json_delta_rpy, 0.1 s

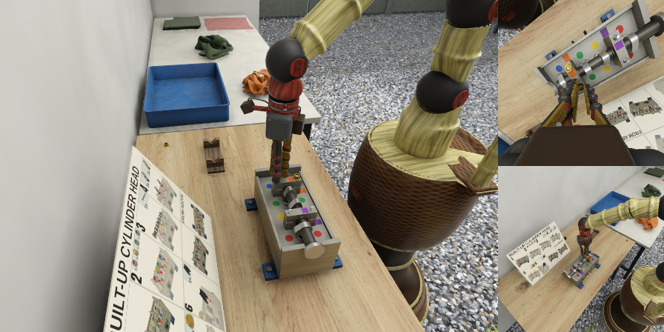R 539 142 163, 0 1 -100, 47 88 1, 12. Base. Camera 722 709 659, -15 -76 -63, -98 18 1

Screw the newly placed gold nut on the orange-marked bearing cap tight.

{"arm": {"rotation": {"roll": 0.0, "pitch": 0.0, "yaw": -9.0}, "grip": 0.00}}
